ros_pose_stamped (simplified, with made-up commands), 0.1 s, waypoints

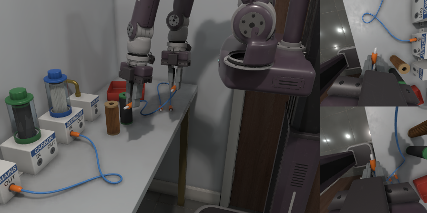R 300 47 983, -3 22 -97, 100 -3 -4, 14. L 393 214 980, 7 18 -98, 94 -35 1, 14. Base. Camera 62 999 1382, 26 -86 -44, -96 -30 0
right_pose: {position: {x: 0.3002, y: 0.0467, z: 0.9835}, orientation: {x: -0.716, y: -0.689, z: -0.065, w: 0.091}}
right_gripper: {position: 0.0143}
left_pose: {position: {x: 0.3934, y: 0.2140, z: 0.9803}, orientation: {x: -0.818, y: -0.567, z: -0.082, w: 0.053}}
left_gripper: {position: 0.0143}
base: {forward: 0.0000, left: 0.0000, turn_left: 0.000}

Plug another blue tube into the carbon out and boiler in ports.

right_pose: {position: {x: 0.3330, y: 0.0397, z: 1.0195}, orientation: {x: -0.867, y: -0.486, z: -0.079, w: 0.075}}
right_gripper: {position: 0.0003}
left_pose: {position: {x: 0.3972, y: 0.2150, z: 1.0199}, orientation: {x: -0.912, y: -0.397, z: -0.093, w: 0.039}}
left_gripper: {position: 0.0000}
base: {forward: -0.0001, left: 0.0000, turn_left: 0.000}
